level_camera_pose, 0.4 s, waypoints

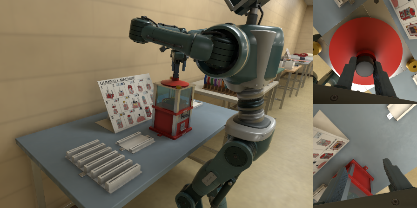R 158 217 1336, -1 100 -1, 94 1 35, 66. L 117 207 1083, 0 100 -1, -4 1 100, 31. Base. Camera 1255, 2 33 94, 100 -6 0
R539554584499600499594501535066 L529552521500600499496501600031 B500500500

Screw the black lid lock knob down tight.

L529552521499600499579501561000
